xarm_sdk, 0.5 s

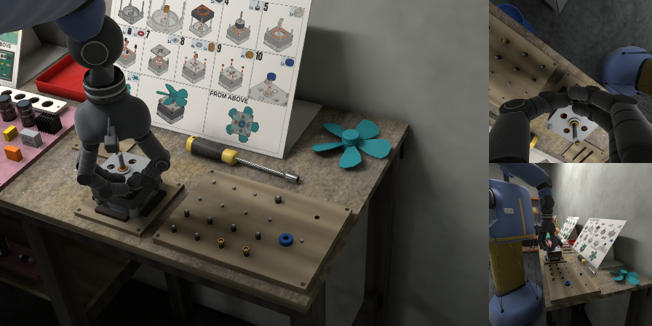R 622 -51 64, -1 -1 -100, -100 0 1, 0, tips 0 -11 158, 15 5 157, -15 13 161. Camera 787 -917 766, 2 79 -62, 99 -9 -7
arm.set_servo_cartesian([622.1, -51.3, 64.2, 179.6, -0.3, -89.8])
arm.set_gripper_position(0)
arm.move_thumb(0.0, -11.5, 158.4)
arm.move_index(15.2, 5.2, 157.2)
arm.move_middle(-15.2, 13.4, 161.0)

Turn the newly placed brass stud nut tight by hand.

arm.set_servo_cartesian([617.0, -48.6, 63.0, 179.6, -0.5, -128.0])
arm.move_thumb(0.0, -9.3, 157.4)
arm.move_index(15.2, 4.8, 157.0)
arm.move_middle(-15.2, 10.6, 160.1)
